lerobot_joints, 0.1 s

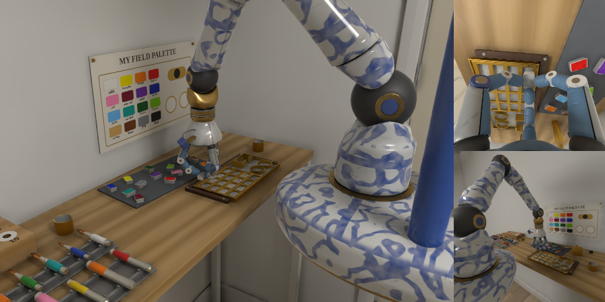R joints -24 36 -28 119 30 32 0, 460 4 38, 0 -1 -100, 91 -42 0, 17, tips 0 -19 134, 15 9 133, -12 7 132. Torso joints 532. Base. Camera -77 761 474, 49 -79 -37, -85 -53 1
{"j1.pos": -24.0, "j2.pos": 35.9, "j3.pos": -27.7, "j4.pos": 118.6, "j5.pos": 29.9, "j6.pos": 32.2, "j7.pos": 0.2, "grip.pos": 12, "thumb_x.pos": 0.0, "thumb_y.pos": -18.7, "thumb_z.pos": 133.5, "index_x.pos": 14.8, "index_y.pos": 8.7, "index_z.pos": 133.3, "middle_x.pos": -11.9, "middle_y.pos": 7.0, "middle_z.pos": 132.0, "t1.pos": 531.5, "forward.pos": 0.0, "left.pos": 0.0, "turn_left.pos": 0.0}

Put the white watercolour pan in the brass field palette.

{"j1.pos": -24.3, "j2.pos": 36.3, "j3.pos": -28.6, "j4.pos": 119.3, "j5.pos": 30.8, "j6.pos": 31.9, "j7.pos": 2.8, "grip.pos": 2, "thumb_x.pos": 0.0, "thumb_y.pos": -15.0, "thumb_z.pos": 131.0, "index_x.pos": 11.4, "index_y.pos": 4.4, "index_z.pos": 130.4, "middle_x.pos": -10.4, "middle_y.pos": 6.3, "middle_z.pos": 131.0, "t1.pos": 531.6, "forward.pos": 0.0, "left.pos": 0.0, "turn_left.pos": 0.0}
